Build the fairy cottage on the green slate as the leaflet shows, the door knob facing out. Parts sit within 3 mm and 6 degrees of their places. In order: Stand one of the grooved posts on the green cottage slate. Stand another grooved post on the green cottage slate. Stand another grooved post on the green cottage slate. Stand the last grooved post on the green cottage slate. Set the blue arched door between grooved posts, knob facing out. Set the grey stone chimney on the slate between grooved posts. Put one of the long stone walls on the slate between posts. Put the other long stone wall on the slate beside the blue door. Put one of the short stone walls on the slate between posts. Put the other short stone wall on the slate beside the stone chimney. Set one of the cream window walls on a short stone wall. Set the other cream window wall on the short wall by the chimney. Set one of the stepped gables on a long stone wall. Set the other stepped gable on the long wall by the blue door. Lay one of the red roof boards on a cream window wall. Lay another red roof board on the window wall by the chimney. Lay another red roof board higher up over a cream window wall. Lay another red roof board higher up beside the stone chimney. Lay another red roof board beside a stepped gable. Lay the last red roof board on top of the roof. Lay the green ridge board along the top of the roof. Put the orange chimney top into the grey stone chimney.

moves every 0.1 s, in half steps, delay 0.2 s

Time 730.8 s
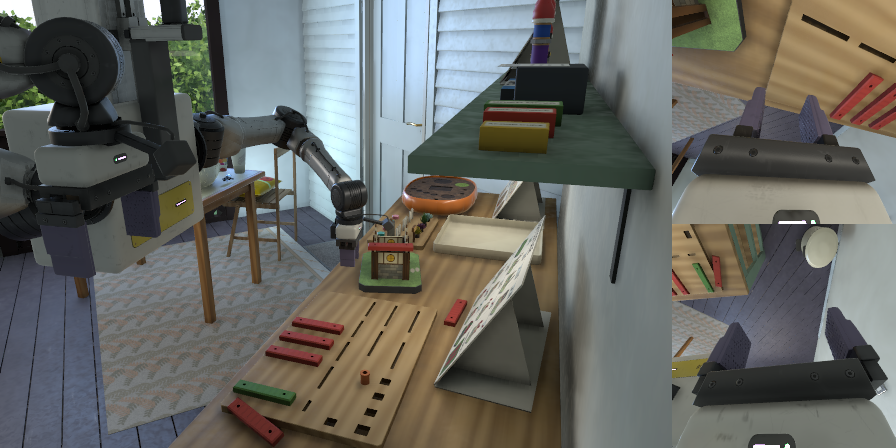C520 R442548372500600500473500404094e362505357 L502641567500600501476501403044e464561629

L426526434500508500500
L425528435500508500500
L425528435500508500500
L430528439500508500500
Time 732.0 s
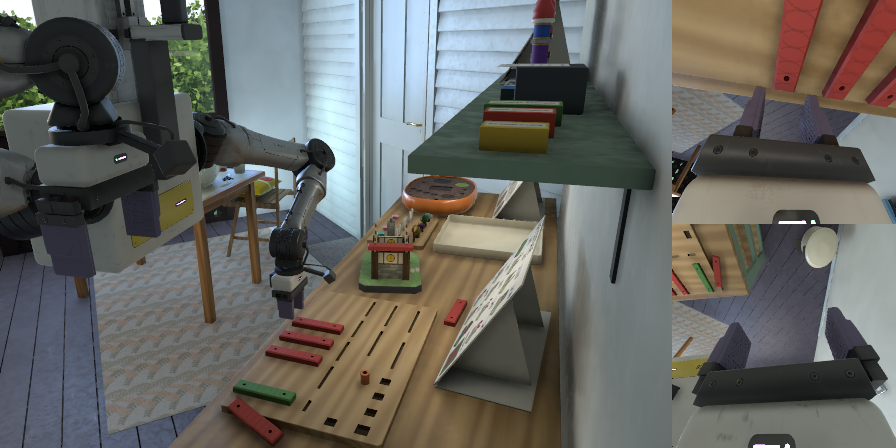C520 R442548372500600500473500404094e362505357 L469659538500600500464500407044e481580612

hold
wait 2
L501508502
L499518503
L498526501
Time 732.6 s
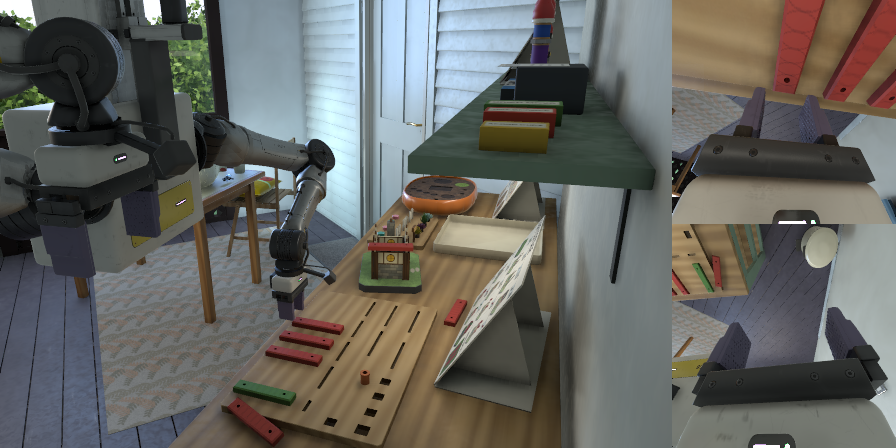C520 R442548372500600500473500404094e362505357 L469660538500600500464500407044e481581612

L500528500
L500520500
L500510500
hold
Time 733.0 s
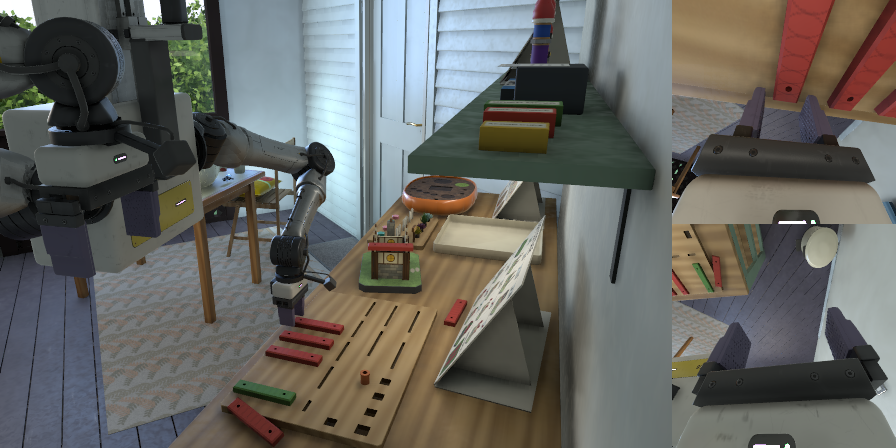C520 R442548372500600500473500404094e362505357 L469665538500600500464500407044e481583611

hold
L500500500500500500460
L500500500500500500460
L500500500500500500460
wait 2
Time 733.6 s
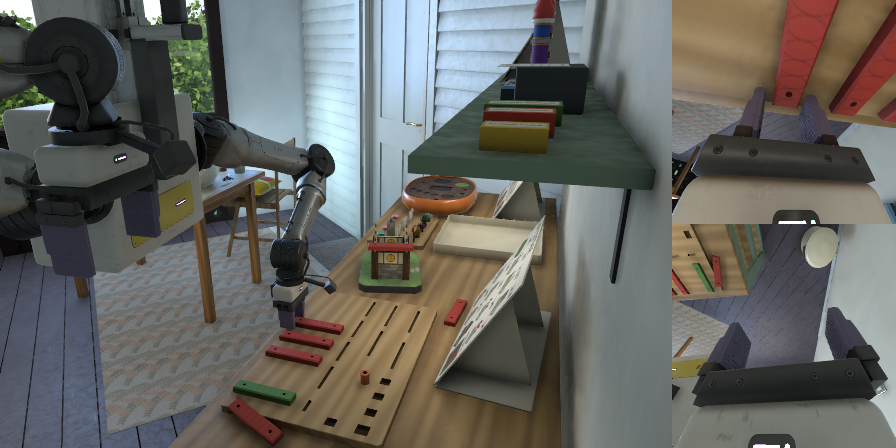C520 R442548372500600500473500404094e362505357 L469666538500600500464500407044e481583611

L500500500500500500464
hold
hold
hold
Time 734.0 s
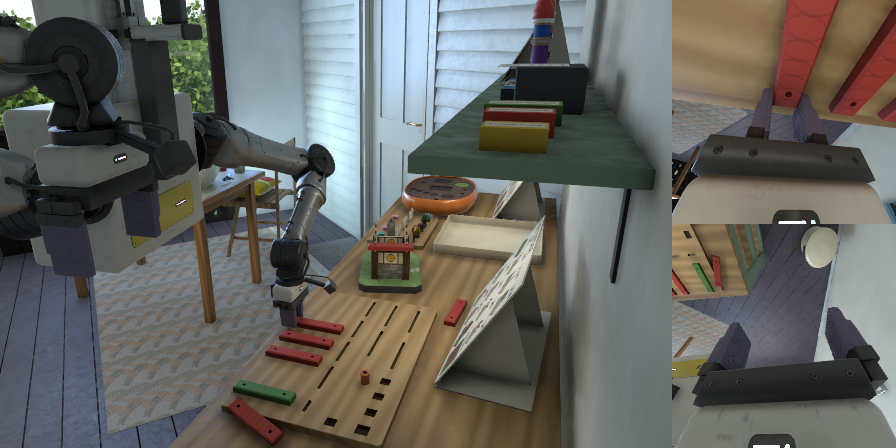C520 R442548372500600500473500404094e362505357 L469666538500600500464500407028e481583611

hold
L500490500
L501478502
L504462507
L508450516500498500500
L522452540500496500500
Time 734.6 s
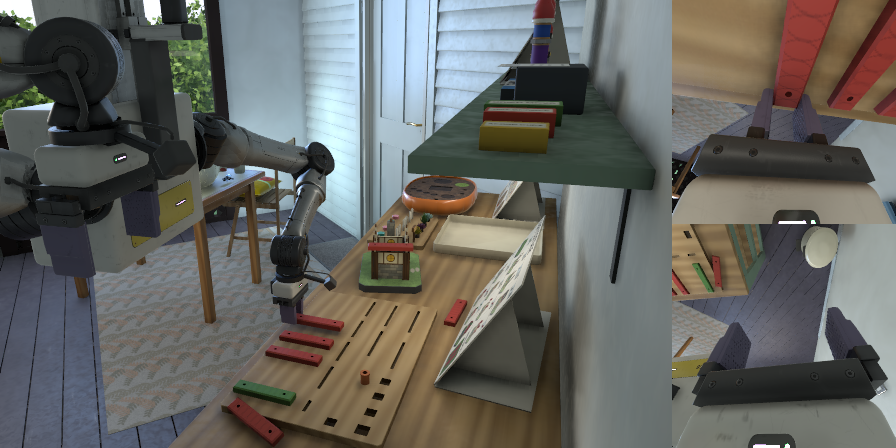C520 R442548372500600500473500404094e362505357 L469660539500600500464500407028e480581613

L536460560500496500500
L544462576500494500500
L549460583500492500500
L548458586500492500500
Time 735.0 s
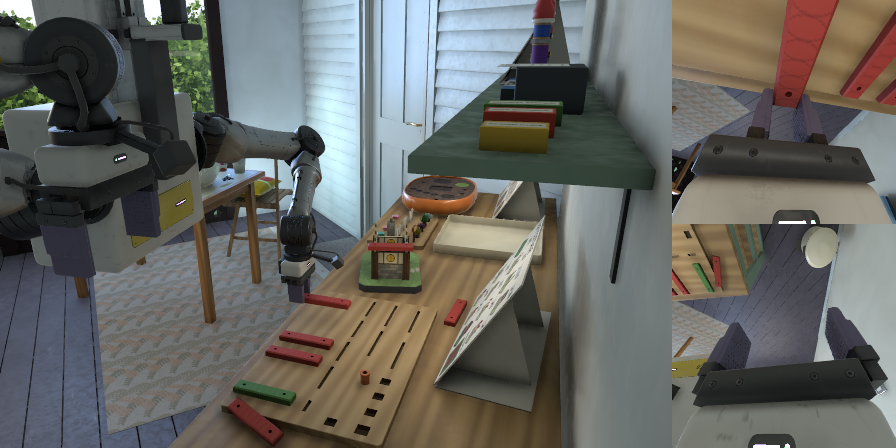C520 R442548372500600500473500404094e362505357 L476651551500600499467499406028e470569624

L548458586502492499500
L550458585502492499500
L551458586500492500500
L551458586500494500500
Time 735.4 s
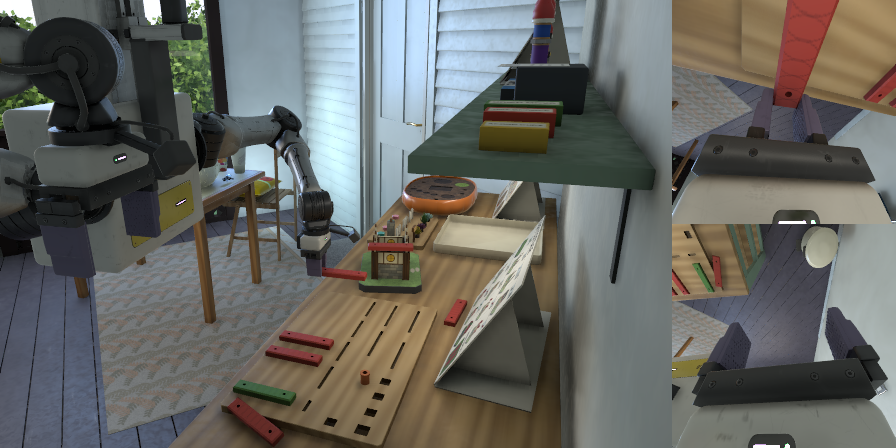C520 R442548372500600500473500404094e362505357 L487642570500600500473500404028e454558634

L550458585500494500500
L550458585500492500500e455488511
L548458586502492499500e463494510
L548460586502492499500e474494508
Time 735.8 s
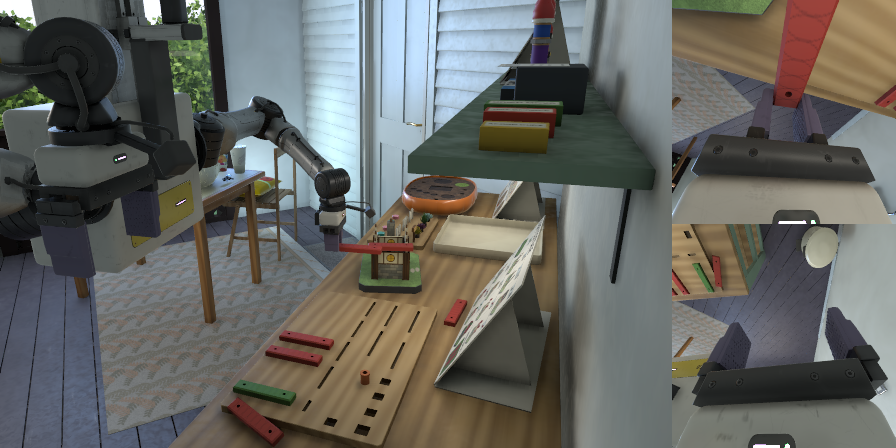C520 R442548372500600500473500404094e362506357 L498633589500600499478499402028e442553638

L548462581502492499500e485494506
L543472575500494500500e494498502
L540482570500494500500e502500499
L543492575502494499500e512502499
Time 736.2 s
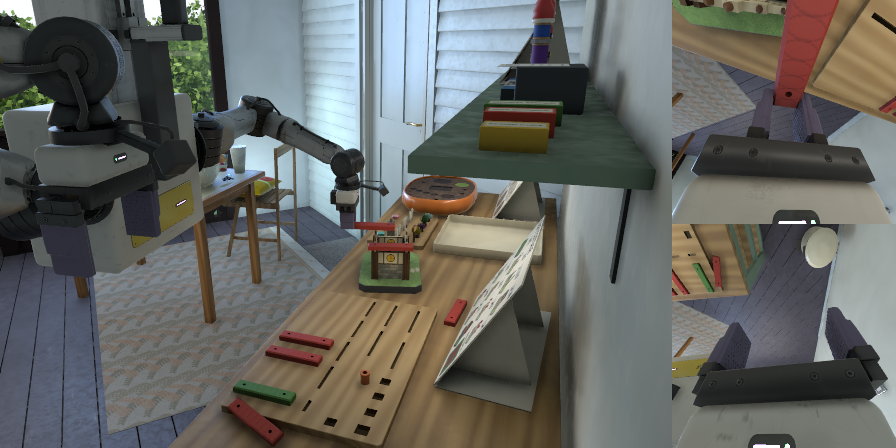C520 R442548372500600500473500404094e362505357 L508625607500600499483499401028e438552639

L549500580502494499500e521504495
L547508577500494500500e525506495
L538518566502494499500
L524534542502496499500
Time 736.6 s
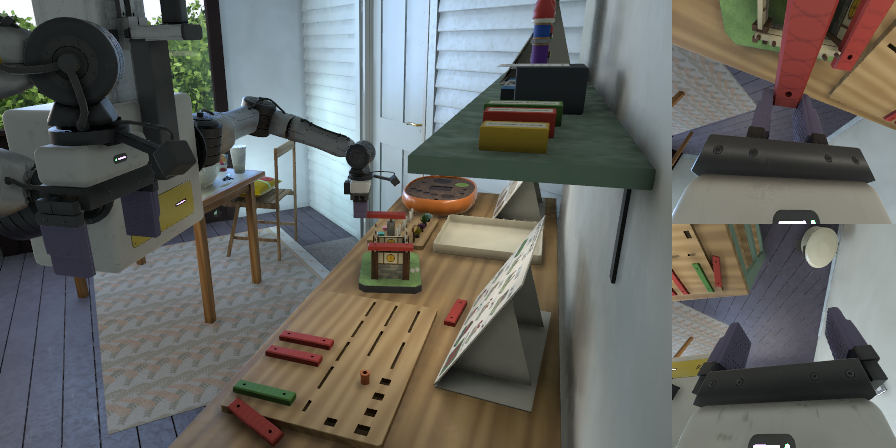C520 R442548372500600500473500404094e362505357 L518624623499600499488499401028e442552638

L510548518
L502544503
L500530500
L500516500
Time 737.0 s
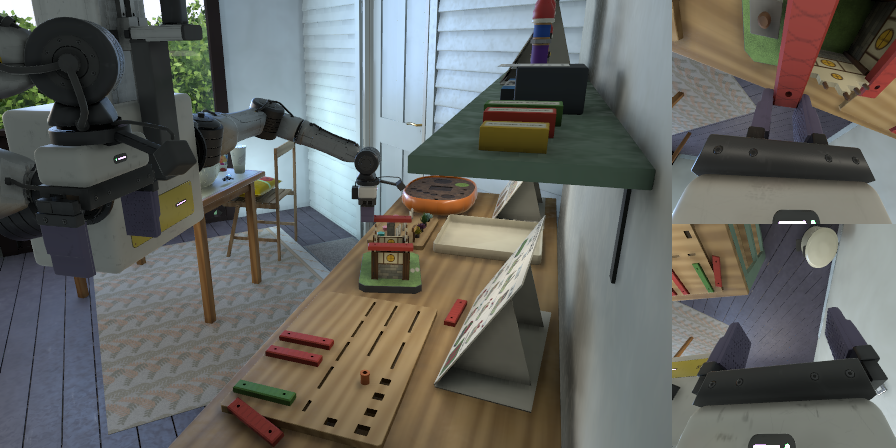C520 R442548372500600500473500404094e362506357 L521634629500600500490500401028e447554637

L500508500
hold
hold
L500500500
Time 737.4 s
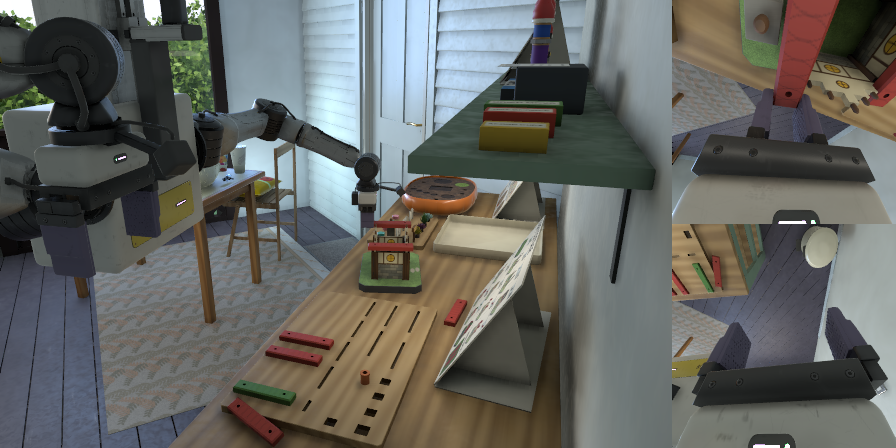C520 R442548372500600500473500404094e362505357 L521635629500600500490500401028e448554636

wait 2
L500502500
L502504499
L503506498
L503508498
L502510499
L502510499
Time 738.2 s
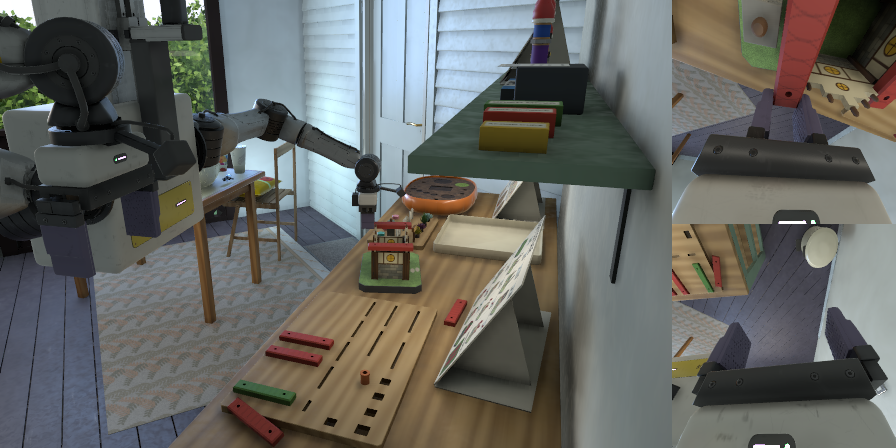C520 R442548372500600500473500404094e362506357 L522637629500600500490500401028e449555636

L502510499
L499510498
L499508498
L500508500
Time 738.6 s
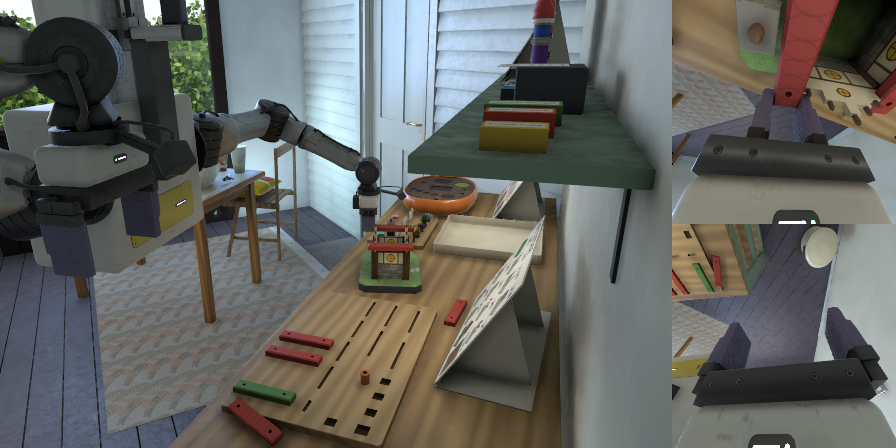C520 R442548372500600500473500404094e362506357 L522639629500600500490500401028e450555636

L500510500
L500508500
L500506500
hold
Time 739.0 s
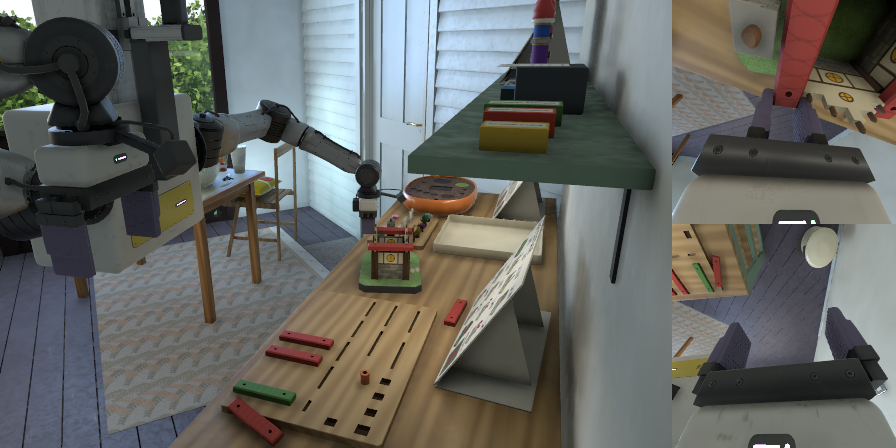C520 R442548372500600500473500404094e362506357 L522641628500600500490500401028e450555635

hold
hold
L500500500500500500510
L500500500500500500509
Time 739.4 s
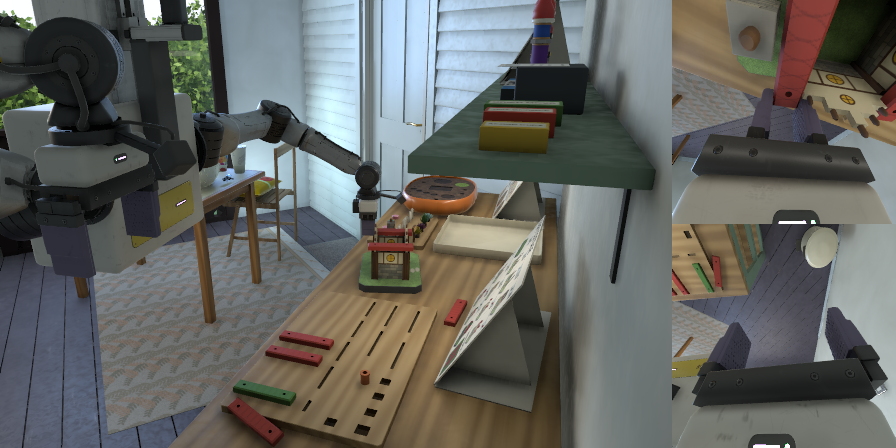C520 R442548372500600500473500404094e362506357 L522641628500600500490500401028e450555635

hold
hold
hold
hold
hold
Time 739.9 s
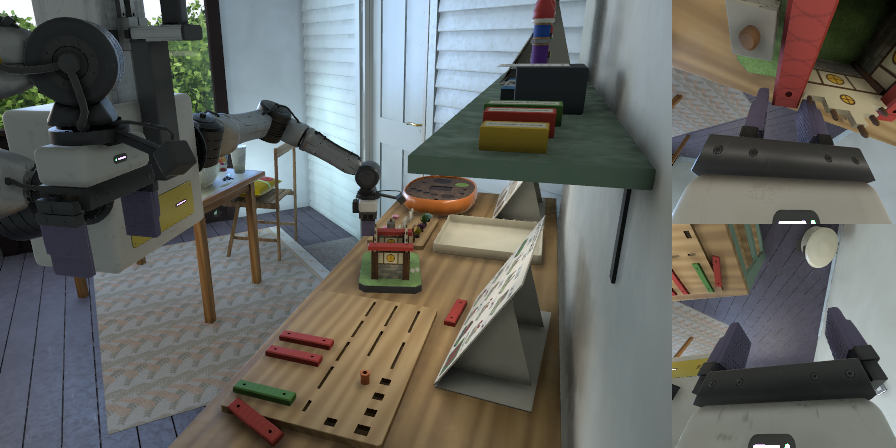C520 R442548372500600500473500404094e362506357 L522641628500600500490500401037e450555635

hold
L500490500
L500478500
L500458500
L501442497
L496438491
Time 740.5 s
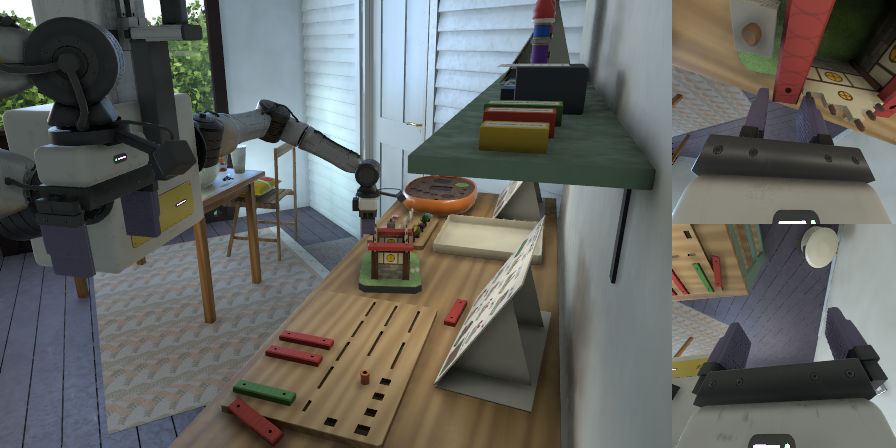C520 R442548372500600500473500404094e362506357 L522638628500600500490500401037e448554636

L492444477500502500508
L481464450500504500500
L472490427500506500500
L466510414499506503500
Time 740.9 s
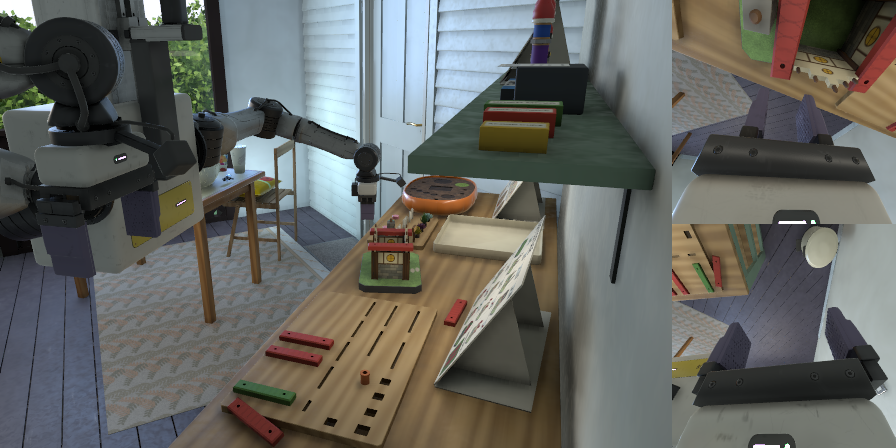C520 R442548372500600500473500404094e362506357 L520624623501600500488500401037e443552638

L464520408499506503500
L465524405500506500500
L462528405500506500500
L462528405498506501500
